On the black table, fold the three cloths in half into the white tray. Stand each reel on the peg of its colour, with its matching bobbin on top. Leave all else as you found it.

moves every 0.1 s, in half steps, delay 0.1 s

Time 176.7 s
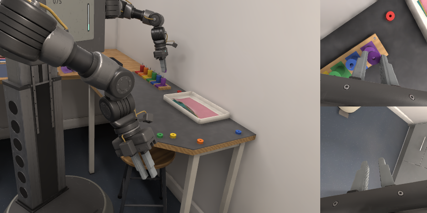C523 R502620405548585477577447464021e434523384 L516613649526596492472500404024e440532664

hold
L500500500500500500500
hold
L500502500
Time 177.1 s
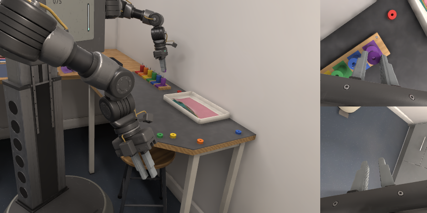C523 R502620405548585477577447464021e434523384 L516613650525596493471500404024e440532664

L500506500
L501514498
L501520498
L501522498
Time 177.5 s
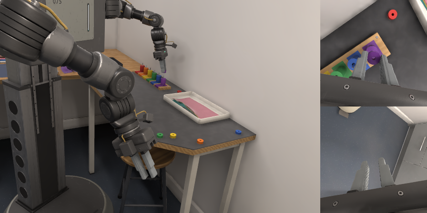C523 R502620405548585477577447464021e434523384 L516615650525596493472500404024e440532664

L500520500
L500518500
L500516500
L500516500
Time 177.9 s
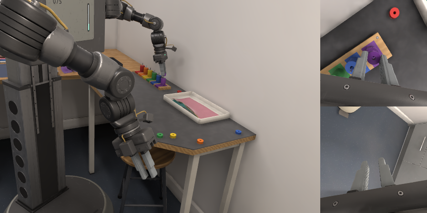C523 R502620405548585477577447464021e434523384 L516619650526596492472500404024e441534664

L500516500
L500514500e501514498
L500510500
L497506500
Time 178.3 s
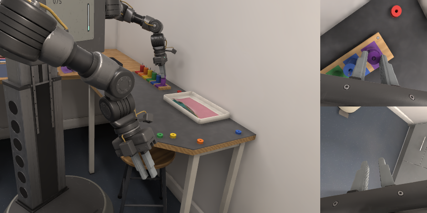C523 R502620405548585477577447464021e434523384 L516623650526596492471500404024e441536663

hold
hold
hold
L500500500500500500511
hold
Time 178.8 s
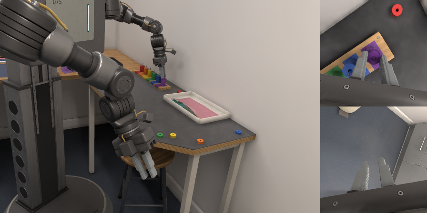C523 R502620405548585477577447464021e434523384 L516624650526596492472500404024e441537663

hold
hold
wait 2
L500496500
L500490500
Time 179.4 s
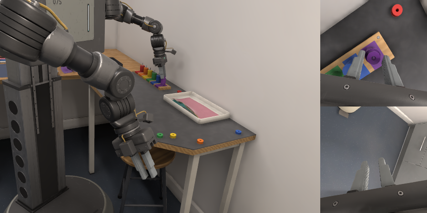C523 R502620405548585477577447464021e434523384 L516624650526596492472500404035e441537663

L500478500
L500466500
L500462500
L498470499
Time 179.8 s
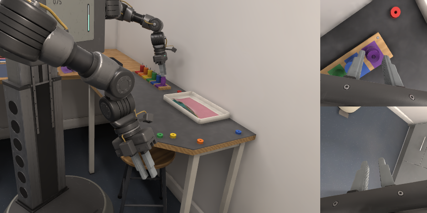C523 R502620405548585477577447464021e434523384 L516619650526596492472500404035e440534664

L501480498
hold
L500498500
hold
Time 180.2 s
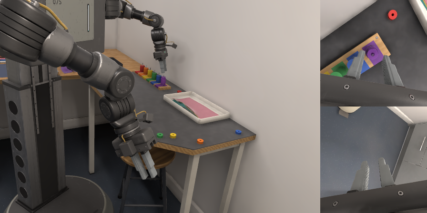C523 R502620405548585477577447464021e434523384 L516615650526596493472500404035e440532664

hold
L509500492500496500503
L520500483500492500507
L535500470500486500500e541510498
